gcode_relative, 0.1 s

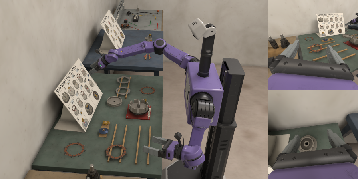R 796 -343 104, 81 0 -59, 2 -100 4, 94. L 334 472 156, 93 -35 -7, -36 -91 -21, 94. Base. Camera 332 1481 1065, 7 -85 -52, -100 -8 1

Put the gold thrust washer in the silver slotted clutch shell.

T1 G91 G1 X0.3 Y9.0 Z-6.2 A0.4 B1.8 C0.3 S94.0
